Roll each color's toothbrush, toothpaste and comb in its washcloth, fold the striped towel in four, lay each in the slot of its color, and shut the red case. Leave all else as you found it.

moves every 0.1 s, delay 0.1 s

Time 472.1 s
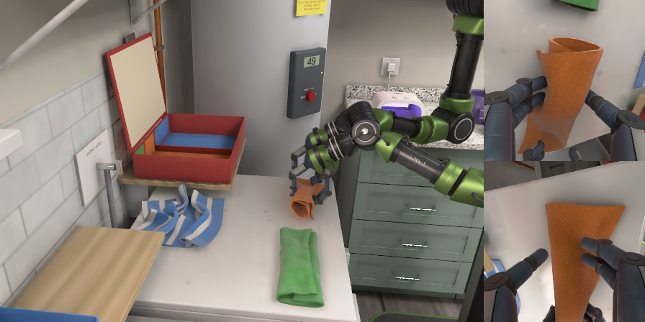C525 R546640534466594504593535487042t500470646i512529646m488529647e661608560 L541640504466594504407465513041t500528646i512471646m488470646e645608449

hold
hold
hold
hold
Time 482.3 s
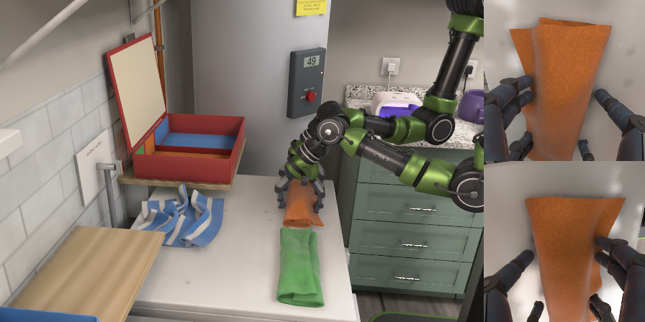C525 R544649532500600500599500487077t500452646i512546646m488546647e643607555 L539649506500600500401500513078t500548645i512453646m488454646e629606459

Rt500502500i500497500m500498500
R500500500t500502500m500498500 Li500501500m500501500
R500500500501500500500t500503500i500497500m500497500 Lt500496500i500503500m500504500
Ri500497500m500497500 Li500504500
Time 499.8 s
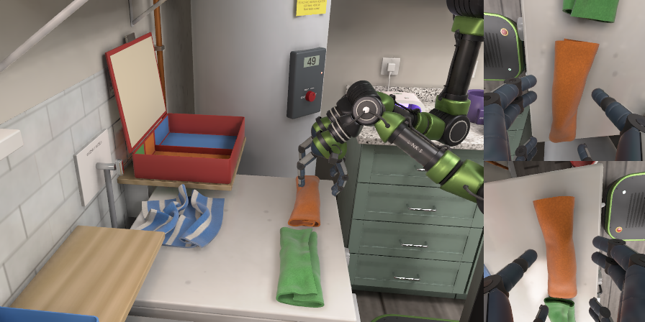C525 R554631526486599502598514487072t500455646i512544646m488543647e654608549 L550631497486599501402486514071t500545646i512456647m488456647e640608442

R501499496 B499556501
L500499498 B498561501
B498565502
B498566502
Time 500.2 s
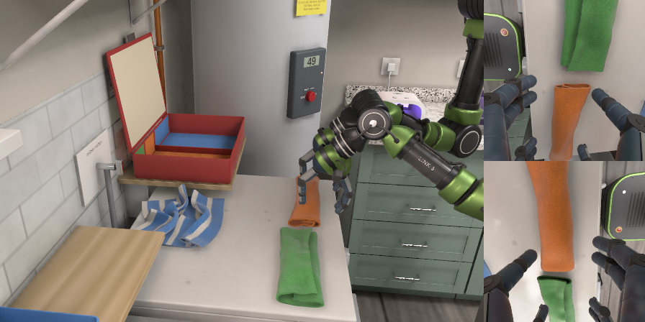C525 R551631500486599502598514487072t500455646i512544646m488543647e652608524 L547631472486599501402486513071t500545646i512456647m488456647e637608417

B498566501
B499562501
B499557501
B499550501
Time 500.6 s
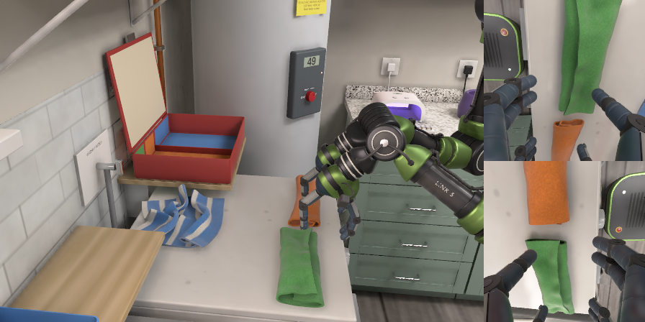C525 R549630473486599502598514488072t500455646i512544646m488543647e649608498 L544630444486599501402486513071t500545646i512456647m488456647e635608391

B499541501
B499530501
B499518501
hold
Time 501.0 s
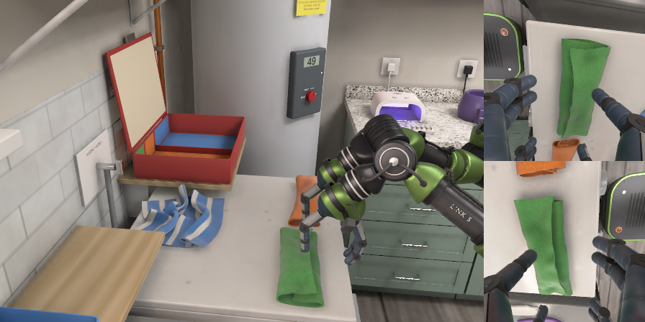C525 R547631456486599502598514488072t500455646i512544646m488543647e647608484 L543631428486599502402486513071t500545646i512456647m488456647e634608378

hold
hold
hold
hold
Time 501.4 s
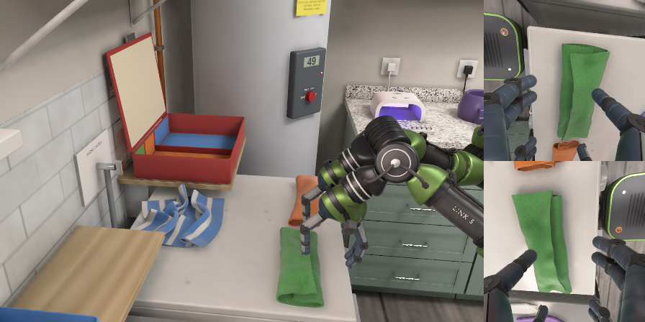C525 R547631457486599502598514488072t500455646i512544646m488543647e647608484 L543630428486599501402486513071t500545646i512456647m488456647e634608378

hold
hold
hold
hold
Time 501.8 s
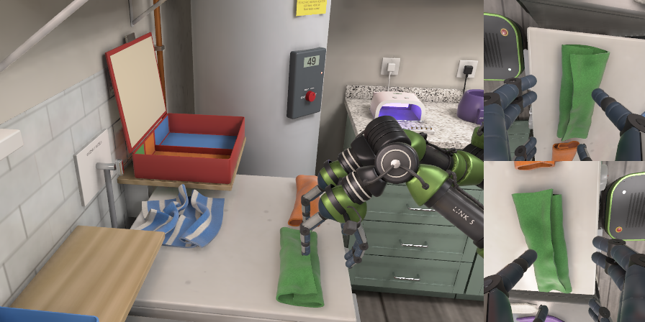C525 R547631456486599502598514488072t500455646i512544646m488543647e647608484 L543630427486599501402486513071t500545646i512456647m488456647e634608378

R497503510500500503500 L496503496500500503500
R493507519501501505500 L491506491501500505500
R490510525501501506500 L488509487501500506500
R490510525501501506500 L488509488501501506500
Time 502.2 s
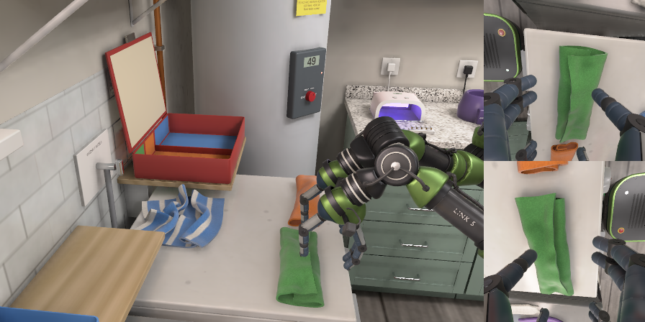C525 R545632460482598503598518488072t500455646i512544646m488543647e650608485 L541632426482598502402482513071t500545646i512456647m488456647e635608376

R491510523500501506500 L489510489501501506500
R491510519501501506500 L490509492501501506500
R492509514501500505500 L491509494501500505500
R493509510501500505500 L492508496501500505500
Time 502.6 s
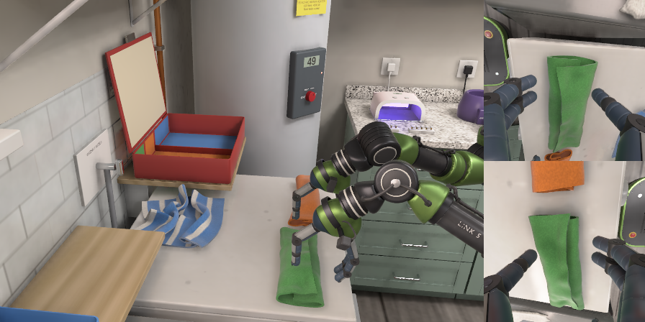C525 R541636468476597503596524487072t500455646i512544646m488543647e653608486 L536635423476597503404475513071t500545646i512456647m488456647e638608375

R494509506500500504500 L494509498
R495510503500500503500 L495509499500500504500
R495509500500500503500 L496509500500500503500
R496509500 L496509501500500503500
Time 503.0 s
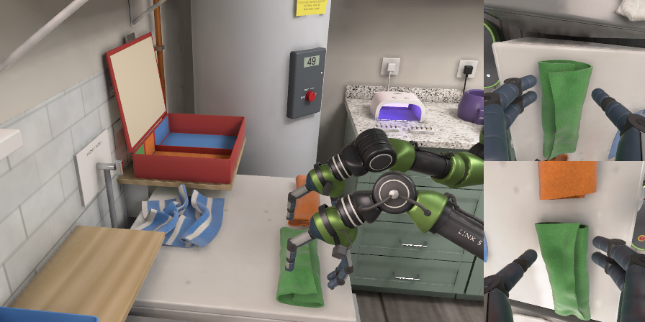C525 R539639470472596504595528487072t500455646i512544646m488543647e654608486 L534639422472596504405471513071t500545646i512456647m488456647e639608374

R496507500501500502500 L496507501
R496506501 L496506500
R495504501 L495504500
R494503501500500501500 L494503501
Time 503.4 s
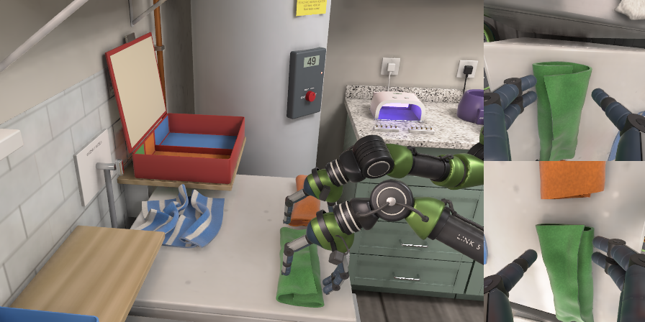C525 R537642470470595504594530487072t500455646i512544646m488543647e653608486 L532641422470595504406469513071t500545646i512456647m488456647e638608374

R494501501 L494502501
R494501501 L494501501
R493501501 L493500501
R493500501 L493500501
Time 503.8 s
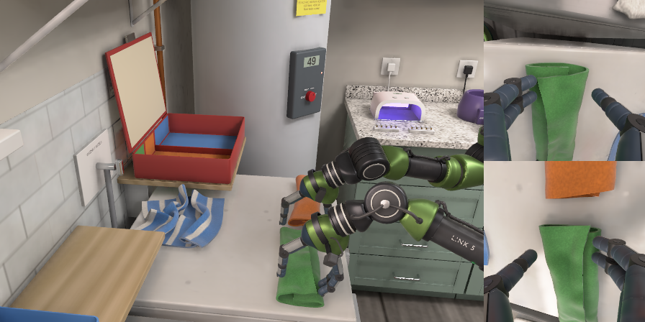C525 R535643471469595504594531487072t500455646i512544646m488543647e651608486 L529642422470595504406470513071t500545646i512456647m488456647e636608376

R492500501 L492500501
R492500501 L492501501
R492500501 L492500501
R492500501 L492500501
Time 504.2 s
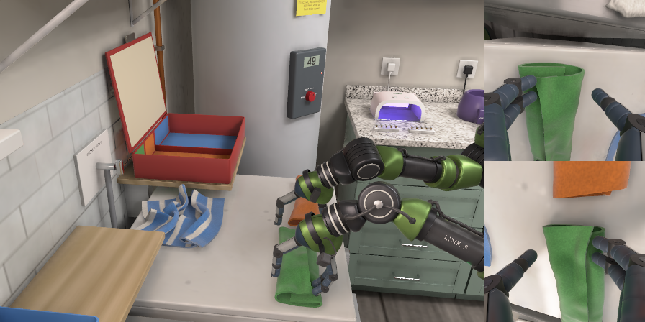C525 R532643471469595504594531487072t500455646i512544646m488543647e648608485 L526643423470595504406470513071t500545646i512456647m488456647e634608377

R491500501 L491500501
R491500501 L491500501
R492500501 L492500501
R492499501 L492499501
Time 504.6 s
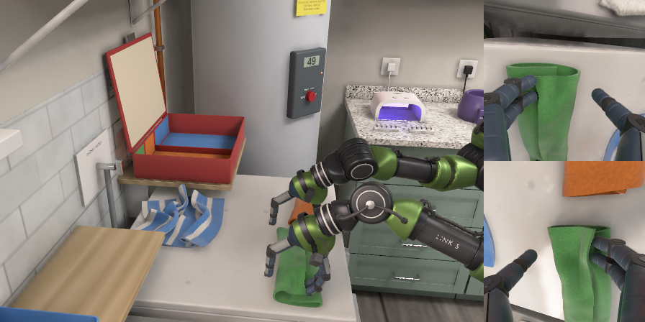C525 R528643472469595504594531487072t500455646i512544646m488543647e645608484 L523643423470595504406470513071t500545646i512456647m488456647e631608378

R492499501 L492499501
R492499501 L492499501
R493500501 L493499501
R494500501 L493499501
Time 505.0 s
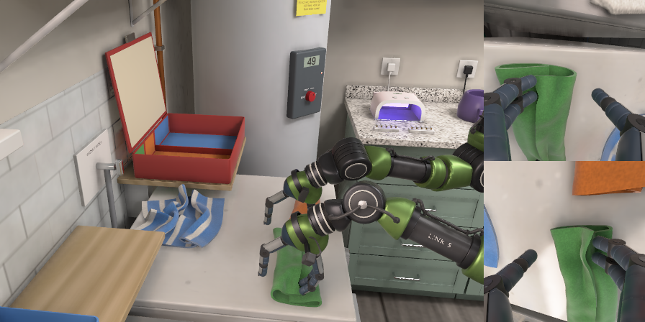C525 R525643472469595504594531487072t500455646i512544646m488544647e643608484 L520643424470595504406470513071t500545646i512456647m488456647e629608380

R496499501
hold
hold
hold
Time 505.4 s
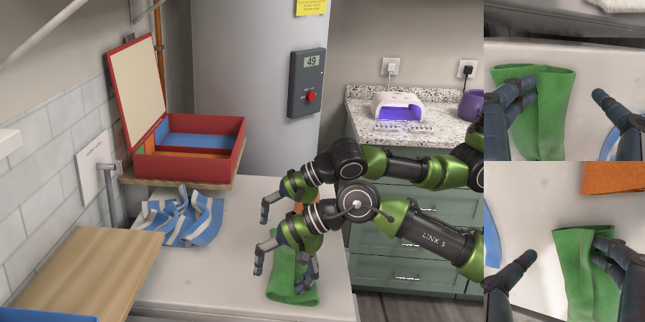C525 R523643472469595504594531487072t500455646i512544646m488544647e641608484 L518643424470595504406470513071t500545646i512456647m488456647e628607380

hold
hold
hold
hold
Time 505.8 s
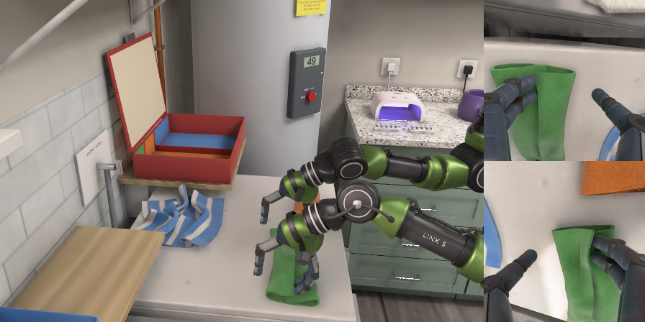C525 R524643472469595504594531487072t500455646i512544646m488544647e641608484 L518643424470595504406469513071t500545646i512456647m488456647e628607380

hold
hold
hold
hold
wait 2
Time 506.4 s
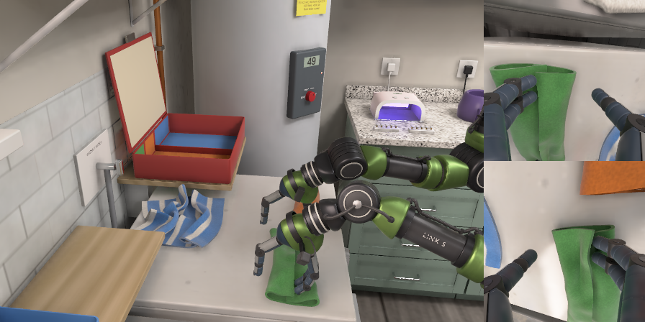C525 R524643472469595504594531487072t500455646i512544646m488544647e641608484 L518643424470595504406469513071t500545646i512456647m488456647e628607380

hold
hold
hold
hold
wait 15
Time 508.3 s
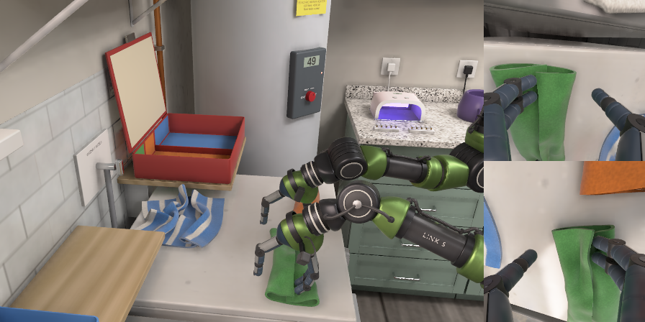C525 R523643472469595504594531487072t500455646i512544646m488544647e641608484 L518643424470595504406469513071t500545646i512456647m488456647e628607380

hold
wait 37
R497499500 L497500500
R494499500 L493500501501500501500
R491499500 L490500501
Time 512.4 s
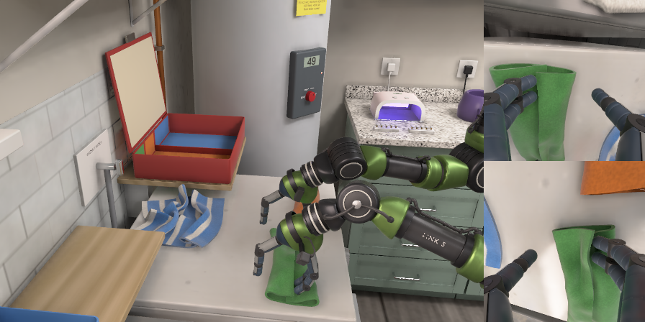C525 R522643472469595504594531487072t500455646i512544646m488544647e640607484 L517643424469595504406469513071t500545646i512456647m488456647e627607381

R491500500 L490500501
R490500501 L490499501
R490499501 L489499502
R489499501 L489500502
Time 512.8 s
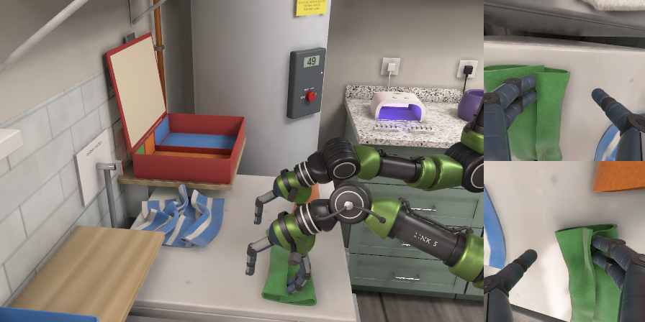C525 R519643473469595504594531487072t500455646i512544646m488544647e637607483 L513643424469595505406469513072t500545646i512456647m488456647e624607382

R489499501 L488500502
R488499501 L488500501
R488499502 L488500501
R488500502 L487499501
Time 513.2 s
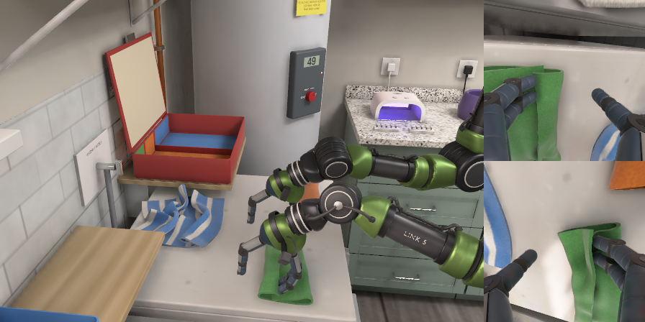C525 R514643473470595504594531487072t500455646i512544646m488544647e633606482 L509643425469595505406469513072t500545646i512456647m488456647e620606383

R487499502 L487499502
R487500502 L487500502
R486500502 L487500502
R486500502 L487500502
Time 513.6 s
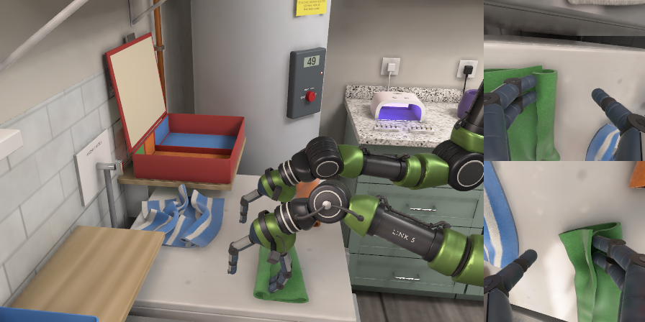C525 R509644474469595504594531487072t500455646i512544646m488544647e628605482 L504643426469595504406469513072t500545646i512456647m488456647e616605385

R487500501t500501500i500499500m500499500 L487500502t500499500i500501500m500501500
R487500501t500500499m500500499 L486499502i500500499
R487500502500500500500 L487500501500500500500t500500499
R487500502499500499500t500504500i500496500m500497500 L486499502500500499500t500496500i500503500m500503500
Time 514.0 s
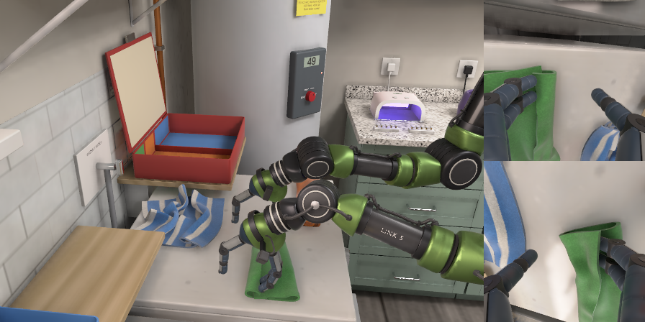C525 R505644474470595504594531487071t500456645i512544646m488544646e624604482 L499643427469595505406469513071t500544646i512457646m488456647e611604387

R487500502499500498500t500501500i500499500m500499500 L487500501t500498500i500502500
R489500501t500504500i500497500m500496500 L489499501500500498500t500496500i500503500m500503500
R492499501500500498500t500502500i500497500m500497500 L493499501499500498500t500498500i500503500m500503500
R497497500500500497500t500503500 L497498501499500497500t500497500
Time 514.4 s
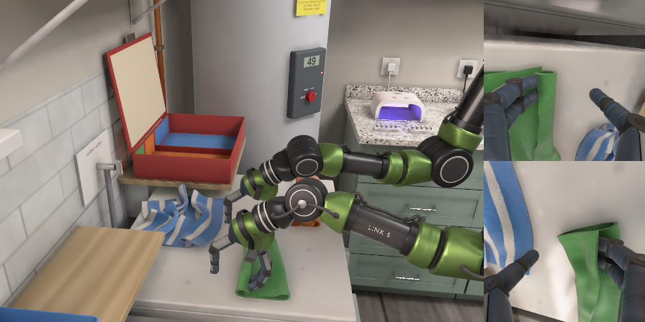C525 R500644475472596503595528487065t500459645i512541646m488541646e619602481 L494644427471596504405471513064t500541645i512460646m488459647e607602388

R500495500500500496500t500503500i500497500m500497500 L500496500499500496500t500497500i500503500m500503500
R503493500499500496500m500498500 L503493500500500495500i500502500m500502500
R505491499499500495500t500505500i500496500m500495500 L504490499500500495500t500495499i500504500m500504500
R507488499499500494500t500505500i500495500m500495500 L507487499499500494500t500496500i500505500m500505500
